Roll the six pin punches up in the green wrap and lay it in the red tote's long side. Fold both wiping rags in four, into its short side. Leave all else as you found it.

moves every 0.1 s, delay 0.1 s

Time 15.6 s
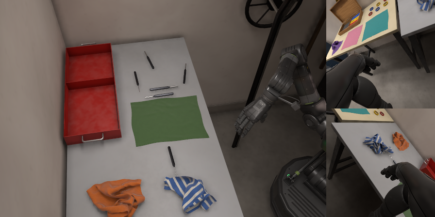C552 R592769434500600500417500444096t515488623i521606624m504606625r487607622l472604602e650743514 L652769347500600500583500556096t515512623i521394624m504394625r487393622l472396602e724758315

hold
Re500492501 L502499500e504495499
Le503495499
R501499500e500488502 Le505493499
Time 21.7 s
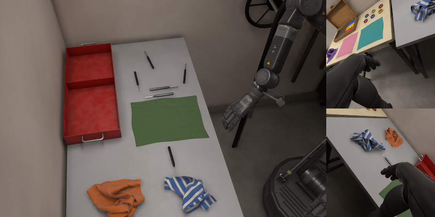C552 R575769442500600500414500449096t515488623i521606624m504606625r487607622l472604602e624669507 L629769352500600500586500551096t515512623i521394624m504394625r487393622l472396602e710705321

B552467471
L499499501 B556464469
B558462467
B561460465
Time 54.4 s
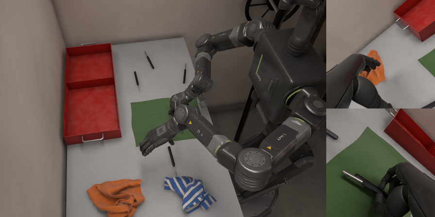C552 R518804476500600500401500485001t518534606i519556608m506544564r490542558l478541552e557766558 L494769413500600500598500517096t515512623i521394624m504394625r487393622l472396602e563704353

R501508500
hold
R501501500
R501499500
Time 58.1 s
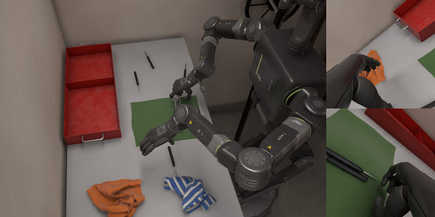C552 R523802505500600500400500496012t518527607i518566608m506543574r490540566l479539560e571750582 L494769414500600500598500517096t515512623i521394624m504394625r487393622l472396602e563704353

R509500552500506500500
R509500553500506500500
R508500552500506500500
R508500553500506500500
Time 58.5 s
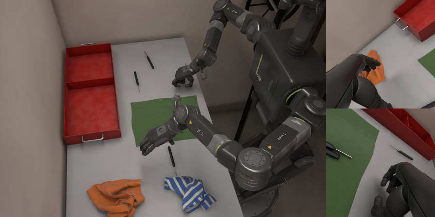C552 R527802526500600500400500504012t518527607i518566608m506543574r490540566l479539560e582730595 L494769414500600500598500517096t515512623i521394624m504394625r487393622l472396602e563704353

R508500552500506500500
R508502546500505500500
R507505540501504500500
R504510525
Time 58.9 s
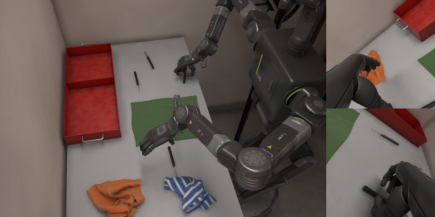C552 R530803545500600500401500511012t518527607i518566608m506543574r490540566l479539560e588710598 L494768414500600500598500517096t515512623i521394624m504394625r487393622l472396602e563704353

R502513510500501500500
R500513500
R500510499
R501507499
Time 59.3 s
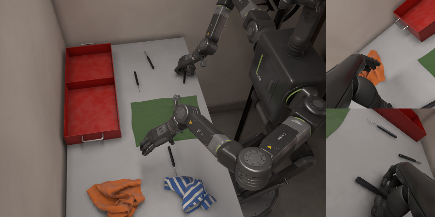C552 R530809548500600500401500512012t518527607i518566608m506543574r490540566l479539560e588711598 L494769414500600500598500517096t515512623i521394624m504394625r487393622l472396602e563704353

R501505499
R501503499
hold
Ri499500500
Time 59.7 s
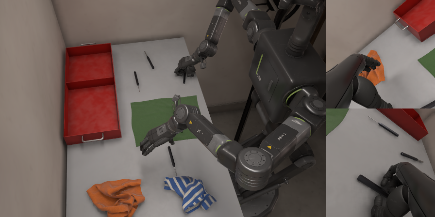C552 R530810548500600500401500512012t518527607i517566608m507543574r490540566l479539560e588713598 L494769414500600500598500517096t515512623i521394624m504394625r487393622l472396602e563704353

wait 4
R500500499
hold
Ri500501500
R500499498
hold
Rt499500500
Rt500505500i501496501
hold
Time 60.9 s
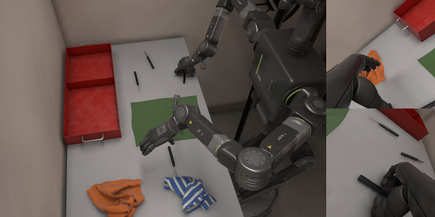C552 R530810548500600500401500512012t517528607i517566607m507543574r490540566l479539560e588713598 L494769414500600500598500517096t515512623i521394624m504394625r487393622l472396602e563704353

Ri500495500
Rt500502500i500495500
Ri500495500
Rt500502500i501495500
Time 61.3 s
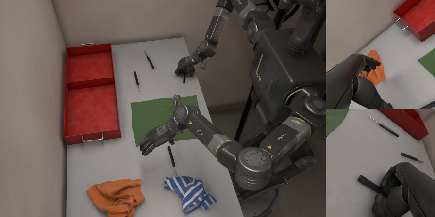C552 R530810548500600500401500512004t518533607i518560608m507543574r490540566l479539560e588713598 L494769414500600500598500517096t515512623i521394624m504394625r487393622l472396602e563704353

Rt500497500i501495500
Rt500500499i500498499
Rt500503498i500498498m500500497r500500497l501500498
hold
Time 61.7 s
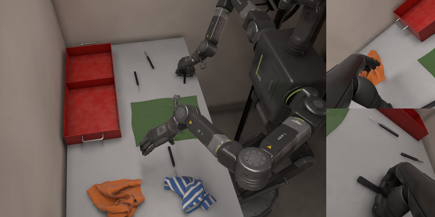C552 R530810548500600500401500512003t518531606i519557608m507543574r490540566l479539560e588713598 L494769414500600500598500517096t515512623i521394624m504394625r487393622l472396602e563704353

Rt500505498i500497499m500500497l501500497
Rm500500497r500500497l501500497
Ri501496499m500500497
Rm500500497r500500497l500500498
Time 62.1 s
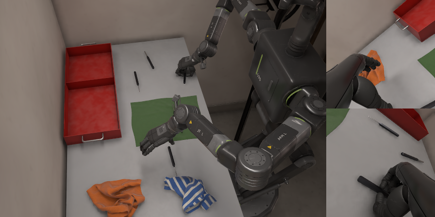C552 R530810548500600500401500512001t518534606i518557608m507543570r490540562l480539556e588713598 L494768414500600500598500517096t515512623i521394624m504394625r487393622l472396602e563704353

Rm500500497r500500497l500500498
hold
R500496499m500501498r499501498l500501498
R500492499
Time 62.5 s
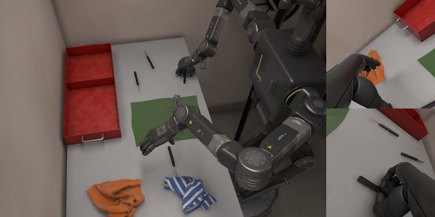C552 R530810548500600500401500512001t518534606i519557608m507543566r491540559l479539554e588713598 L494768414500600500598500517096t515512623i521394624m504394625r487393622l472396602e563704353

R501489499
R501489499t501503499i501495498m500500499r500501499l500501499
R501489499
R500489498
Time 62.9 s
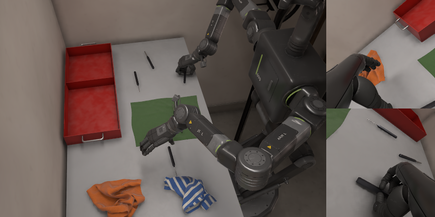C552 R530807548500600500401500512001t518534606i519556608m507544565r490541558l478540552e588710598 L494769414500600500598500517096t515512623i521394624m504394625r487393622l472396602e563704353

R499489492
R498489483500498500500
R496491471500496500500
R495494462500495500500
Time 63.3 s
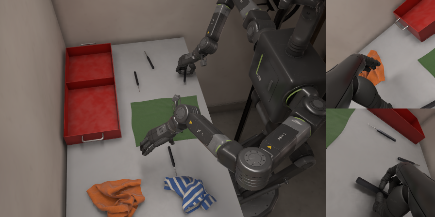C552 R529803544500600500401500510001t518534606i519556608m507544565r490542557l478541552e588712598 L494768414500600500598500517096t515512623i521394624m504394625r487393622l472396602e563704353

R495495458500495500500
R495496457501495500500
R494495457500495500500e483545486
R494496457500495500500e480543482
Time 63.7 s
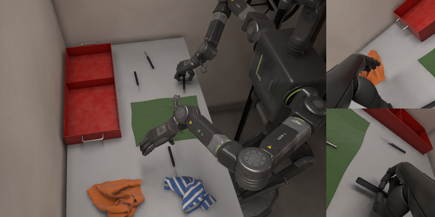C552 R527801527500600500400500503001t518534606i519556608m507544565r490542557l478541552e582731594 L494769414500600500598500517096t515512623i521394624m504394625r487393622l472396602e563704353

R495496458500495500500e478540478
R496497459500496500500
R498498461500496500500
R499500464500496500500
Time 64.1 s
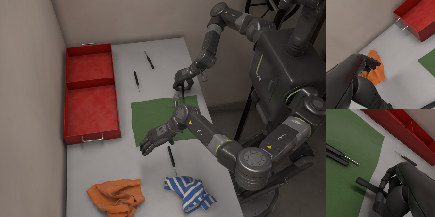C552 R524800511500600500400500497001t518534606i519556608m507544565r490542557l478541552e573746585 L494769413500600500598500517096t515512623i521394624m504394625r487393622l472396602e563704353

R500501465500497500500
R501502466500497500500
R501501466500497501500
R500501466500496501500
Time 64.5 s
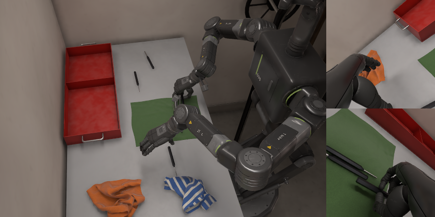C552 R524801497501600500400501492001t518534606i519556608m507544565r490542557l478541552e567758574 L494769413500600500598500517096t515512623i521394624m504394625r487393622l472396602e563704353

R500501466500497500500
R501502466500497500500e485517470
R501503467500497500500e486514471
R501504470500497500500
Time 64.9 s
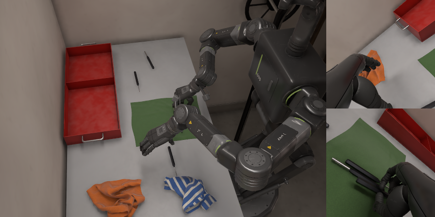C552 R523802483500600500401500488001t518534606i519556608m507544565r490542557l478541552e561765562 L494769413500600500598500517096t515512623i521394624m504394625r487393622l472396602e563704353

R501505480
R501507491
R501508499
R501508501
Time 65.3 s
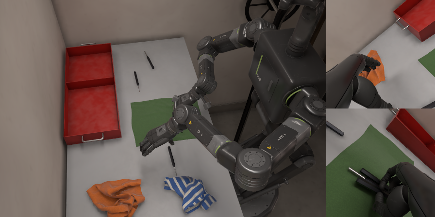C552 R523805476500600500401500486001t518534606i519556608m507544565r490542557l478541552e560768557 L494769413500600500598500517096t515512623i521394624m504394625r487393622l472396602e563704353

R501505501
hold
hold
Rt501502500i500498499
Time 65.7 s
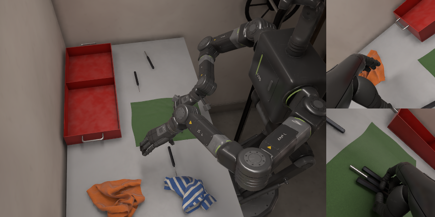C552 R523807476500600500401500486001t518534606i519556608m507544565r490542557l478541552e561768557 L494769413500600500598500517096t515512623i521394624m504394625r487393622l472396602e563704353

Rt500501500i500499500
Rt500499500i500501500
Rt500498499i500502500
Rt500497499i500503500
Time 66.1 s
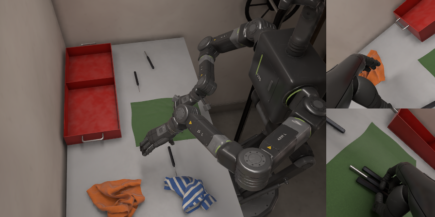C552 R523807476500600500401500486002t518533607i519556608m507544565r490542557l478541552e561768557 L494769413500600500598500517096t515512623i521394624m504394625r487393622l472396602e563704353

Rt500497499i500504500
Rt499494501i499510500m500499504r500500502l500499502
Rt499497501i498511500m500500506r500500504l500499504
Rt499499500i498510499m500500506r500499503l500499503
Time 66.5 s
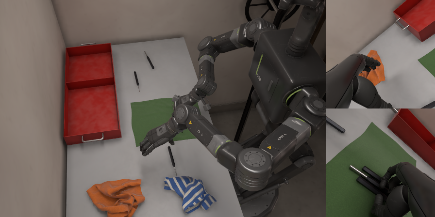C552 R523807476500600500401500486010t518528606i519563608m507543567r490542558l478540553e561768558 L494769413500600500598500517096t515512623i521394624m504394625r487393622l472396602e563704353

Ri498506500m500500505r500497504
Ri499502500m500500504r500498504l500500502
Ri500497501r500499503
Ri500496500
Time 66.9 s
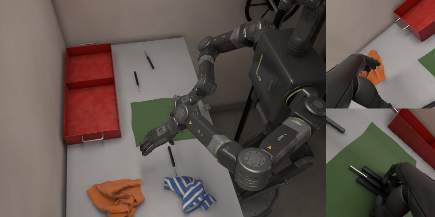C552 R523807476500600500401500486014t517528606i517571607m507544573r490539564l478539556e561768557 L494769413500600500598500517096t515512623i521394624m504394625r487393622l472396602e563704353

Ri500496500r500501501l501500502
Ri500498500r500501501
Rr500501501
Rr500500501l500500501
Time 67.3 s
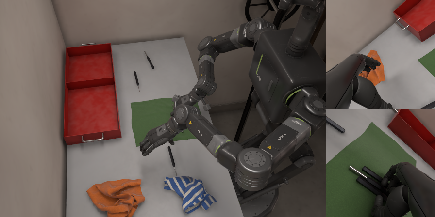C552 R523807476500600500401500486012t517528606i517567608m507544574r490540565l479539558e561768557 L494769413500600500598500517096t515512623i521394624m504394625r487393622l472396602e563704353

R501496500
R501488501i500499500
R497483507500499500500
R490486523500498500500
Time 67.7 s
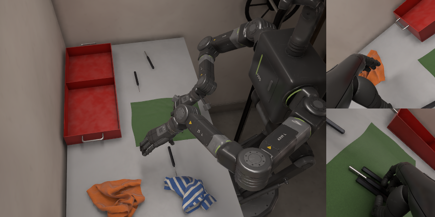C552 R523804476500600500401500485011t517528606i517566608m507544574r490540566l478539559e560767558 L494769413500600500598500517096t515512623i521394624m504394625r487393622l472396602e563704353

R484492538500497500500
R481497547500497500500e512467546
R480499550500497500500e515463545
R479499551500497501500e517462542
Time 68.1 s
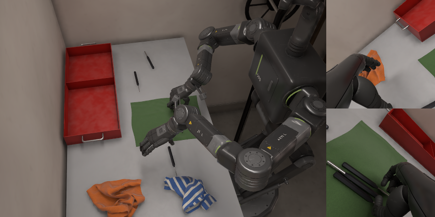C552 R516802492500600500402500482011t517528606i517566608m507544574r490540566l478539559e564755574 L494769413500600500598500517096t515512623i521394624m504394625r487393622l472396602e563704353

R480499549499497500500
R479499549500497500500
R479499549500497500500
R480500549500497500500
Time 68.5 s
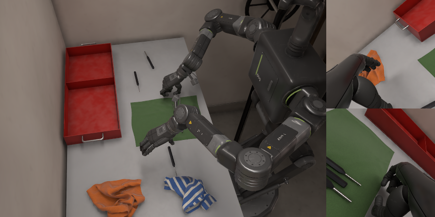C552 R508802512500600500403500477011t517528606i517566608m507544574r490540566l478539559e572741587 L494769413500600500598500517096t515512623i521394624m504394625r487393622l472396602e563704353

R479499550500497500500
R479499549500497501500
R479499549500497501500
R480499549500497500500
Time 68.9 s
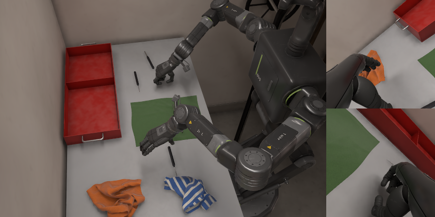C552 R500802532500600500404500473011t517528606i517566608m507544574r490540566l478539559e577730593 L494769414500600500598500517096t515512623i521394624m504394625r487393622l472396602e563704353

R480499548500497500500
R479499549500497500500
R479499548500497500500
R479499549500497501500
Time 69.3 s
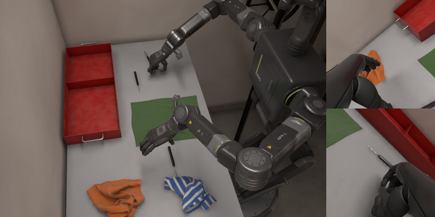C552 R491803553501600500405500469011t517528606i517566608m507544574r490540566l478539559e579726594 L494769414500600500598500517096t515512623i521394624m504394625r487393622l472396602e563704353

R480500547500497501500
R482502542
R486506533500498500500
R493511518
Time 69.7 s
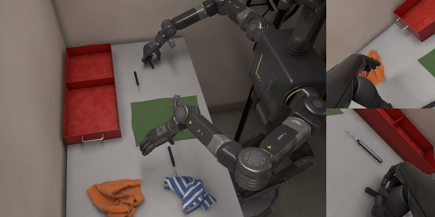C552 R484803572500600499406500466011t517528606i517566608m507544574r490540566l478539559e577728593 L494769414500600500598500517096t515512623i521394624m504394625r487393622l472396602e563704353

R499513506501499500500
R501511500
R501508499
R501506499
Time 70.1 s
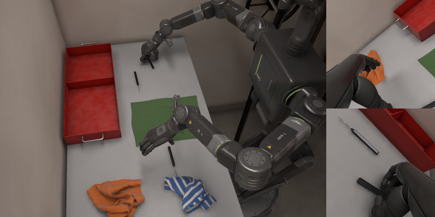C552 R482809575500600500406500465011t517528606i517566608m507544574r490540566l478539559e576731592 L494769413500600500598500517096t515512623i521394624m504394625r487393622l472396602e563704353

R501505499
hold
hold
Rt500501500i500499500
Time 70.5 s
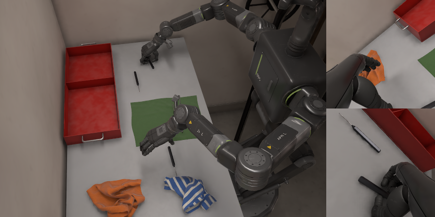C552 R482810575500600500406500465011t517528606i518565607m507544574r490540566l478539559e575732592 L494769413500600500598500517096t515512623i521394624m504394625r487393622l472396602e563704353

Rt500505500i500496500
hold
Ri500496501
Rt500502500i500496501
Ri500496501
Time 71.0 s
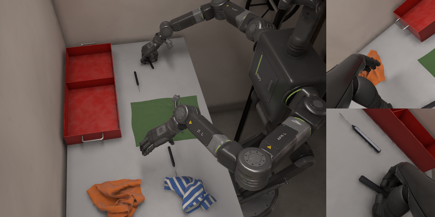C552 R482810575500600500406500465004t517533606i518561608m507544574r490540566l478539559e575732592 L494769413500600500598500517096t515512623i521394624m504394625r487393622l472396602e563704353

Rt500502500i500495500
Rt500498500i500499500
Rt500501499i500498499m500500499r500500499
Rt501503498i501497498m500500497r500500497l500500497
Rl501500497
Ri501496499m500500497r500500497
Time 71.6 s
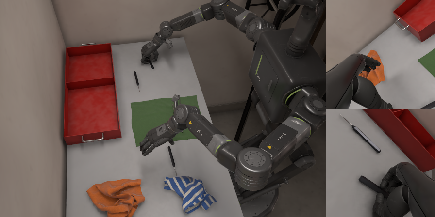C552 R482810575500600500406500465002t518534606i519558607m507544572r490540564l478540558e575732592 L494769413500600500598500517096t515512623i521394624m504394625r487393622l472396602e563704353

Rm500500497r500500497l501501498
Rm500500497l500500498
Rt500503499m500500497r500500497l500500498
Rm500500497l500500498
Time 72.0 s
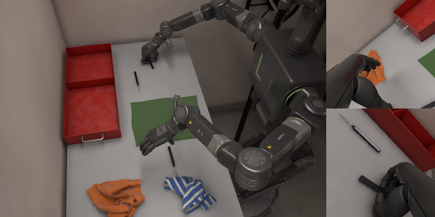C552 R482810575500600500406500465002t518534606i519558607m507544568r490540561l479540555e575732592 L494769413500600500598500517096t515512623i521394624m504394625r487393622l472396602e563704353

R502499499
R502495499m500500497r500501499l500501498
R501492499
R500488499
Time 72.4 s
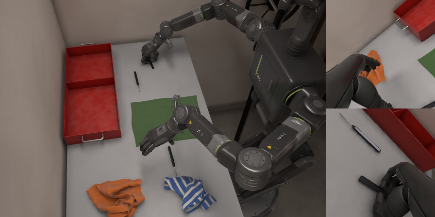C552 R483810575500600500406500465001t518534606i519557608m507544565r490540559l479541553e576731592 L494769414500600500598500517096t515512623i521394624m504394625r487393622l472396602e563704353

R500488499t500503499i500496498m500501500r499501499
R501487499
R502488497
R503487493r500501499
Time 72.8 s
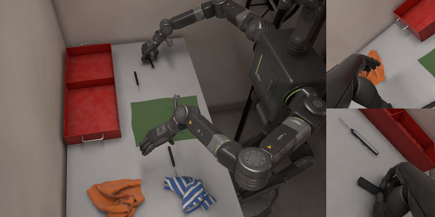C552 R483806575500600500406500465001t518534606i518557608m507545564r490541558l478541552e576729593 L494769414500600500598500517096t515512623i521394624m504394625r487393622l472396602e563704353

R506489485500501500500
R511492473500502500500
R515494465500502500500
R516495461500503500500
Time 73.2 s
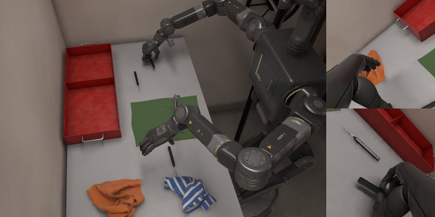C552 R485803567500600500406500467001t518534606i518557608m507545565r490542557l478541552e578726594 L494769414500600500598500517096t515512623i521394624m504394625r487393622l472396602e563704353

R515496461500503500500
R515496461500503500500
R516496461e498500499
R516495461499503500500
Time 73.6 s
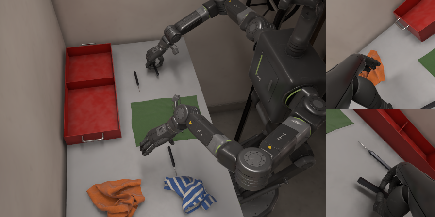C552 R491801551500600500405500470001t518534606i518557608m507545565r490542557l478541552e578726594 L494769413500600500598500517096t515512623i521394624m504394625r487393622l472396602e563704353

R515495461499503500500
R516496461500503500500
R516496461500503500500
R516496461
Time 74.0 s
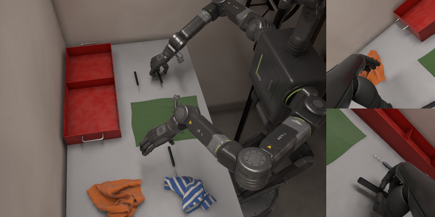C552 R496800536500600500403500474001t518534606i518557608m507545565r490542557l478541552e576730592 L494769413500600500598500517096t515512623i521394624m504394625r487393622l472396602e563704353

R515496463500502500500
R514497464500502500500
R513499466500502500500
R513501467500502500500
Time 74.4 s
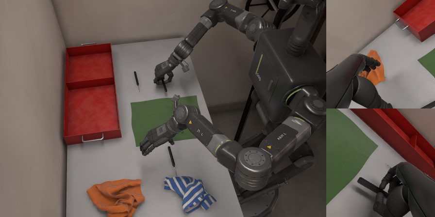C552 R502800521500600499403500477001t518534606i518557608m507545565r490542557l478541552e572737588 L494769414500600500598500517096t515512623i521394624m504394625r487393622l472396602e563704353

R512501469
R513501468501501500500e486519484
R512501468501502500500
R512500467
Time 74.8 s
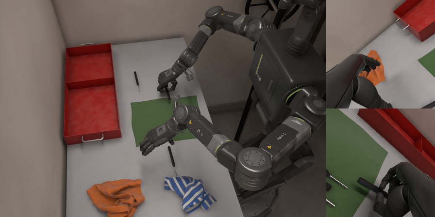C552 R506801508500600500402500479001t518534606i518557608m507545565r490542557l478541552e567746582 L494769413500600500598500517096t515512623i521394624m504394625r487393622l472396602e563704353

R512501469500501500500
R513501469500501500500
R513501469500502500500
R512500468500502500500
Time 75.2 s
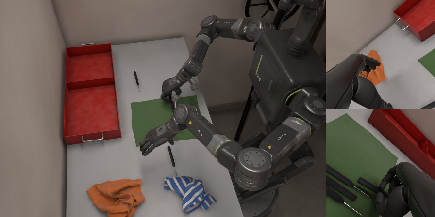C552 R510801496500600500402500481001t518534606i518557608m507545565r490542557l478541552e562755573 L494769413500600500598500517096t515512623i521394624m504394625r487393622l472396602e563704353

R512501469
R512501469500501500500e489517473
R512501470500502500500e489515472
R511502471
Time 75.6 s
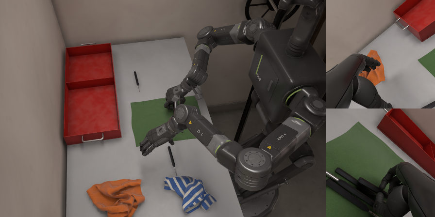C552 R515802483500600500401500483001t518534606i518557608m507545565r490542557l478541552e558762563 L494769413500600500598500517096t515512623i521394624m504394625r487393622l472396602e563704353

R509504477500501500500
R506506487
R504508495
R502509499
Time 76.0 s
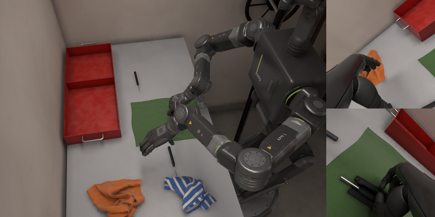C552 R517804475500600500401500485001t518534606i518557608m507545565r490542557l478541552e557766556 L494769413500600500598500517096t515512623i521394624m504394625r487393622l472396602e563704353

R501507500
hold
hold
R501499500
